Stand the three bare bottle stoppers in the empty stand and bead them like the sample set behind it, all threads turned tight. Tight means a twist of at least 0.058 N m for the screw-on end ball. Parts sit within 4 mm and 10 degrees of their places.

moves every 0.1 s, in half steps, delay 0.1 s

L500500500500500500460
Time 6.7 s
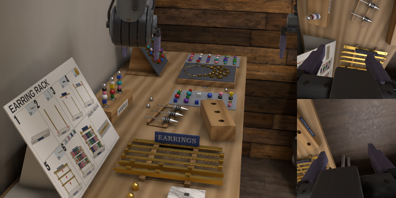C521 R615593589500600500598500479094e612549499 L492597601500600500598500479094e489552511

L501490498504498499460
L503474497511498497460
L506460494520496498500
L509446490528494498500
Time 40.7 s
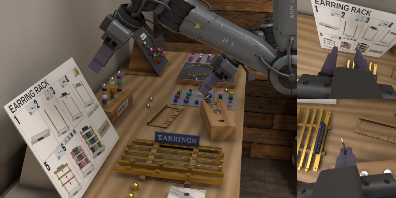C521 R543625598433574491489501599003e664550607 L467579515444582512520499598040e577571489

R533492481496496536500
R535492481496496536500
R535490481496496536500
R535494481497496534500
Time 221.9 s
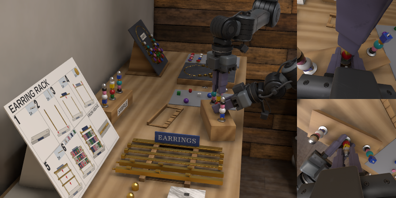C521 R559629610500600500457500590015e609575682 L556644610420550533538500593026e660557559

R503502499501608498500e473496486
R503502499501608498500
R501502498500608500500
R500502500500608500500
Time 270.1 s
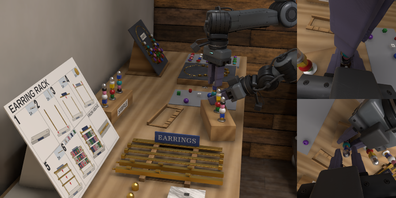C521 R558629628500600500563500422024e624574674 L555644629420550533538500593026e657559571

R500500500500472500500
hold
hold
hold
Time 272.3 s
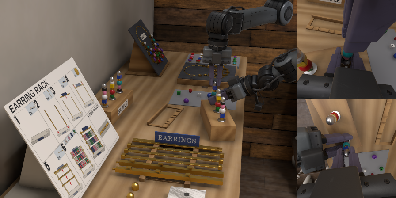C521 R558629628499600500403499526014e623575691 L555644629420550533538500593026e657559571

R501500498500612500500
R501500498500612500500
R500500500498612499500
R500500500498614499500
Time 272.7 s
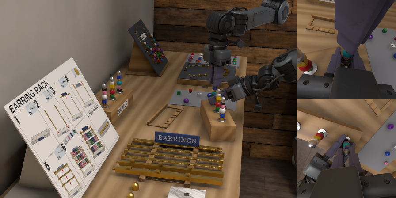C521 R558629628500600500458500591014e620575693 L555644629420550533538500593026e657559571

R500500500500614500500
R498500499500612500500
R498500499500612500500e470500498
R500500500500612500500
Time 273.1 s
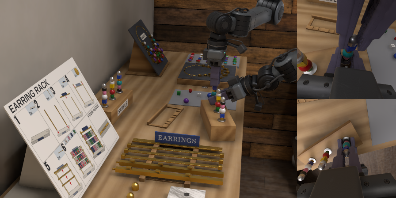C521 R557629628500600500542500591014e615575694 L555644629420550533538500593026e656559571

R500500500500612500500
R500500500500612500500
R500500500500612500500
R500500500500614500500
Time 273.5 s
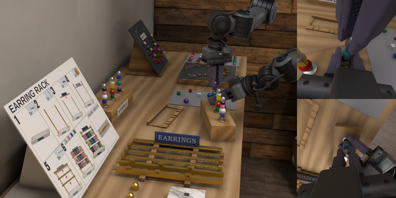C521 R557629628500600500597500526014e609575694 L555644629420550533538500593026e657559571

R500500500500614500500e486498498
R500500500500612500500e498500499
R500502500500608500500e500500500
R500500500500584500500
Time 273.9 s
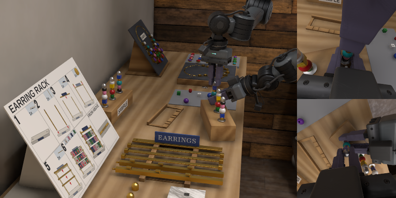C521 R557629628500600500582500442014e605574693 L555644629420550533538500593026e657559571

R500500500500554500510
R500500500500528500500
hold
hold
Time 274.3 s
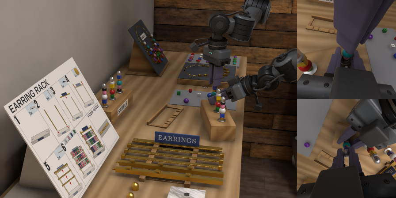C521 R557629628500600500547500412014e603574693 L555644629420550533538500593026e657559571

R500500500500490500500
R500500500500450500500
R500500500500408500500
R502500501500390500500
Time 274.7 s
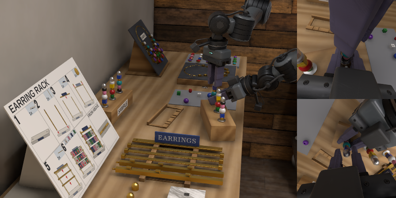C521 R557629628500600500561500421024e605574693 L555644629420550533538500593026e657559571

R500500500500388500500
R500500500500388500500
R500500500500388500500
R500500500499388502500
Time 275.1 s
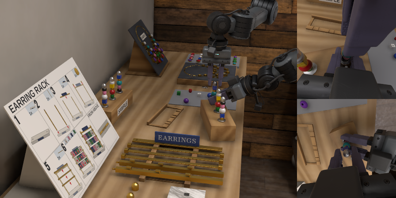C521 R558629628500600500600500495024e611575694 L555644629420550533538500593026e657559571

R500500500497388501500
R500500500500388500500
R500500500500386500500
R500500500500388500500
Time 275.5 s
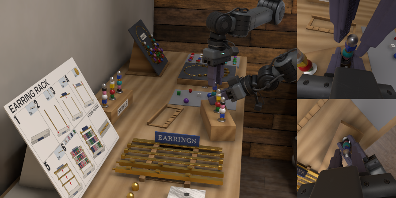C521 R558629628500600500568500573024e617575694 L555644629420550533538500593026e657559571

R500500500500388500500
R498500499500388500500
R500500500500388500500
R500498500500388500500
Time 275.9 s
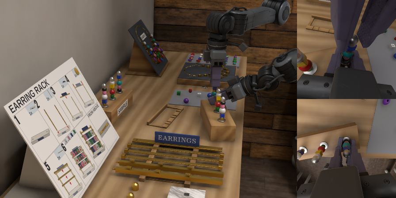C521 R557629628500600500488500599024e621575692 L555644629420550533538500593026e657559571

R500498500500386500500
R500500500500386500500
R500500500500388500500
R500500500500388500500
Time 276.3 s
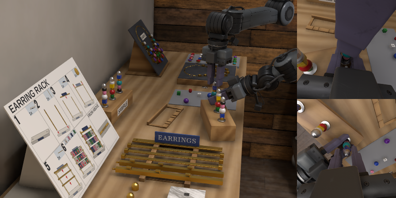C521 R557629628500600500416500554024e624575689 L555644629420550533538500593026e657559571

R500502500500388500500
R500500500500388500500
R500500500500388500500
R501500498500386500500
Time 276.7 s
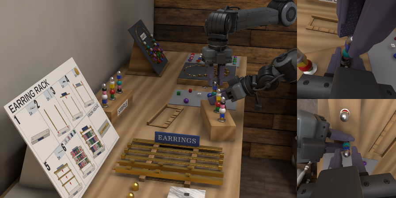C521 R557629628500600500404500471024e625575685 L555644629420550533538500593026e657559571

R500500500502386501500
R500500500502388501500
R500500500500388500500
R500500500501388498500
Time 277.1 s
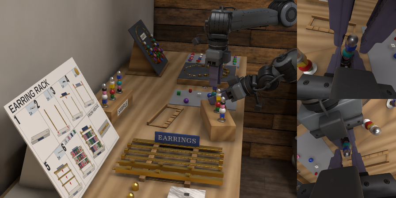C521 R558629628500600500461500408024e625575679 L555644629420550533538500593026e657559571

R500500500501388498500e496496474
R498500499500388500500e499498493
R499500502500392500500e499500497
R500500500500416500500
